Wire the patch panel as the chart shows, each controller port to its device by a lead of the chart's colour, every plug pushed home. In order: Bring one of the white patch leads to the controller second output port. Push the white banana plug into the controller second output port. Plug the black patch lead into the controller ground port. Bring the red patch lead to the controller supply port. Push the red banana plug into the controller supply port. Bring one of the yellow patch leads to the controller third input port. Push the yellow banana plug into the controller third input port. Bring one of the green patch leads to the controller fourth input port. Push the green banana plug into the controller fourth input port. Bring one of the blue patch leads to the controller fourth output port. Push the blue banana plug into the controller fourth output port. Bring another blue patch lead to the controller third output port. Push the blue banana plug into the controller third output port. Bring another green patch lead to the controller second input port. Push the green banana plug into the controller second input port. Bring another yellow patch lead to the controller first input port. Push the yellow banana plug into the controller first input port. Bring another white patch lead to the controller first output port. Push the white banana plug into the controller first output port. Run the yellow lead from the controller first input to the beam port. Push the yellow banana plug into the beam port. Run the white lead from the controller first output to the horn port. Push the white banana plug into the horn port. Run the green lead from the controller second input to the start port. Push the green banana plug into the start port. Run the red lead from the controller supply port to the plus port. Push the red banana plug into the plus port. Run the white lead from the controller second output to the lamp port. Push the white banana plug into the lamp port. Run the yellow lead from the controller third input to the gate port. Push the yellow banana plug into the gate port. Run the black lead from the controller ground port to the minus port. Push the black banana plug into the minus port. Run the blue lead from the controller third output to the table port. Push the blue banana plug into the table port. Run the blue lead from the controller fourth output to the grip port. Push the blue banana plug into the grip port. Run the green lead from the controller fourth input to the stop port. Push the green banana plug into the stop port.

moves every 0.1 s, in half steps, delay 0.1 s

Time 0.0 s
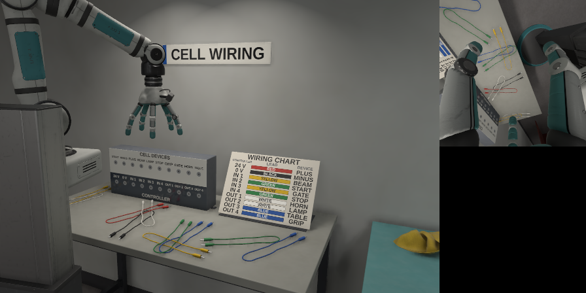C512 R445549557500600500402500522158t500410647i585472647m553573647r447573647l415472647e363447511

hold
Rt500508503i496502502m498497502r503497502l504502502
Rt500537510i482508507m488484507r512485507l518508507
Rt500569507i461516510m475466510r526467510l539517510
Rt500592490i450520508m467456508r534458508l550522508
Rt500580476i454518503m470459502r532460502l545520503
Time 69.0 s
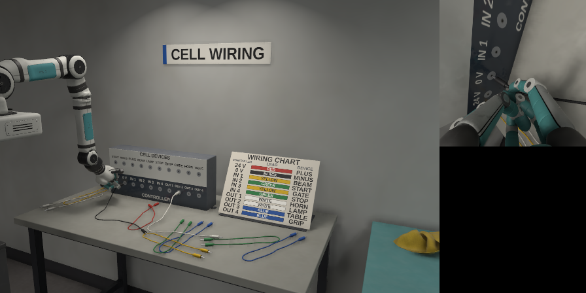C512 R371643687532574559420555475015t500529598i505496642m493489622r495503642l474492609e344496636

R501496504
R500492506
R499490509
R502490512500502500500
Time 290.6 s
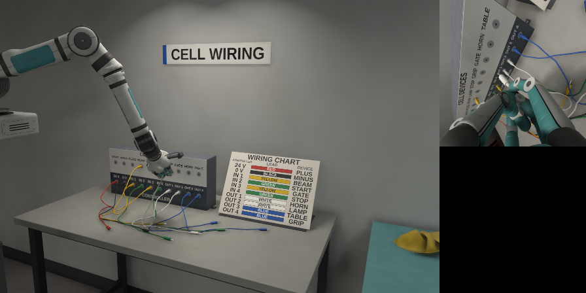C512 R446609630521570568426557464015t500528598i506494642m493489622r495503642l474492609e383476577

R541528565
R521524548499504498500
R508512525
R499502509
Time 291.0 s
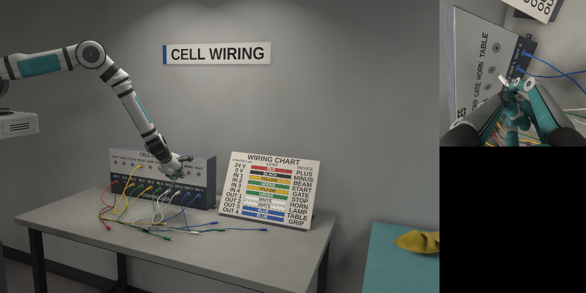C512 R456616644530571564422557473016t500528598i506494642m493489622r495503642l474492609e384486585

hold
R496498501
hold
hold
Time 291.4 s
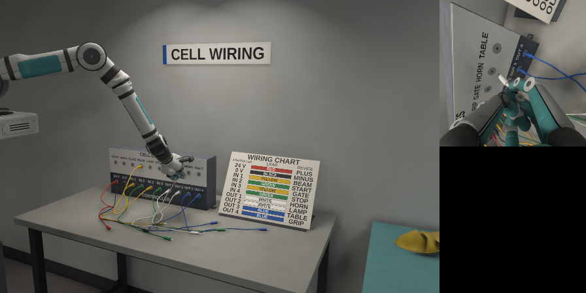C512 R457616645530571564423557473015t500528597i506494642m493489622r495503642l474492609e384487586

hold
hold
hold
R496496499
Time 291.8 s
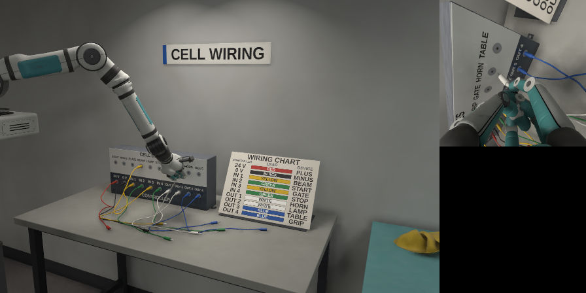C512 R457616645530571564423557473016t500528598i506494642m493489622r495503642l474492609e384487586

R494496500
hold
hold
hold
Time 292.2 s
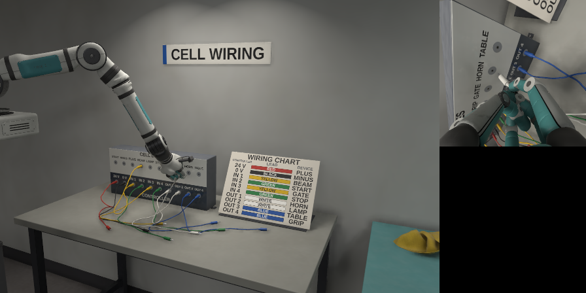C512 R456616645530571564422557473015t500528598i506494642m493489622r495503642l474492609e384487586

hold
R499496502510502497500
R502492506515504493500
R501494504511502495500
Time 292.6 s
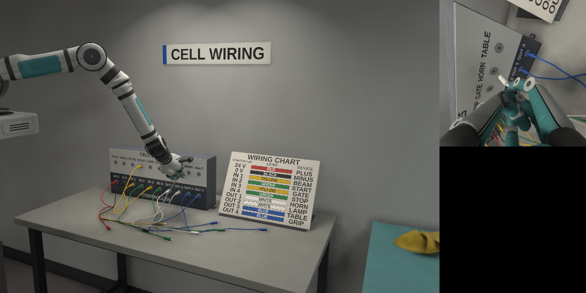C512 R456616646532567567423559476016t500528598i506494642m493489622r495503642l474492609e384487586

hold
hold
hold
hold
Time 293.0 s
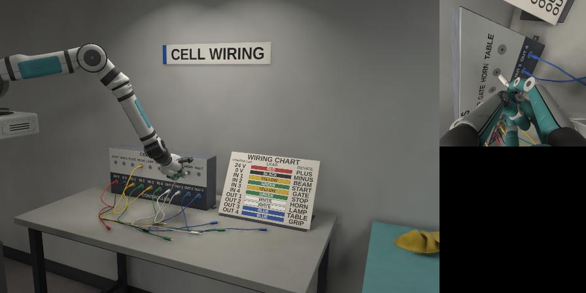C512 R457615646533565569424561479016t500528598i506494642m493489622r495503642l474492609e385488586

hold
hold
R499498504
R500498508
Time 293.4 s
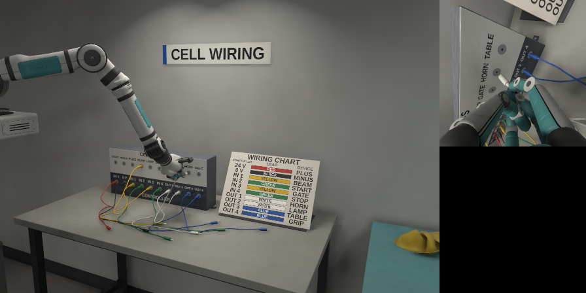C512 R457615646533565569424561479016t500528598i506494642m493489622r495503642l474492609e385488586

R500498508
R500498506
R499500504
R500500506
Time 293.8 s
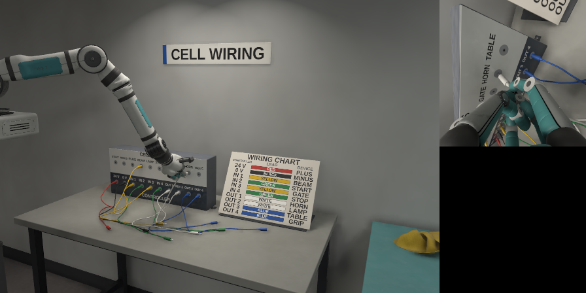C512 R458616648533565569424561479016t500528599i506494642m493489621r495503642l474492609e384489587

R503498510
R504494513
R505492517
R505492517
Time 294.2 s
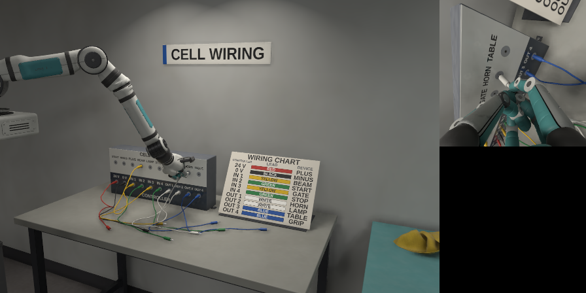C512 R459616650533565569424561479015t500529598i506495642m493489622r495503642l474492609e384490588

R505492515i490505493
R504492513
R505496515i489504492r506492494
R503498516r506491493
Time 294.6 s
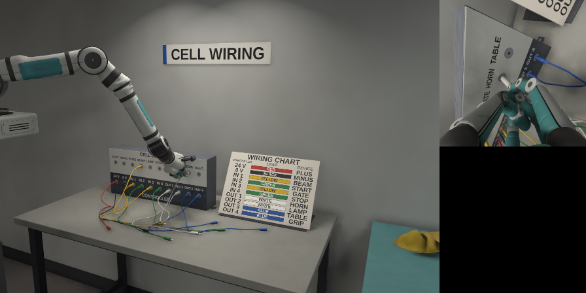C512 R459615652533565568424561479016t500528598i507498643m493489622r497506642l474492609e384490589

R502498514
Ri488504492r507491493
R500498508
R499498504
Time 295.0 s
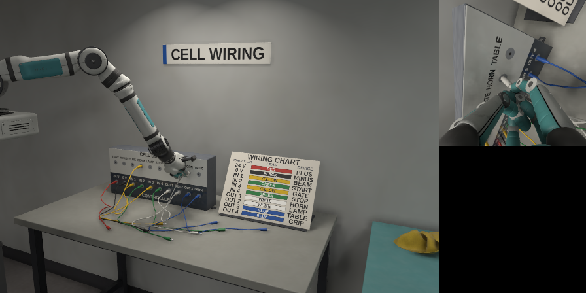C512 R460615653533565568424561479015t500528597i508498642m493489622r498506642l474492609e384491589

R495500497i488504492
R493502490
R493502490r506491493
hold
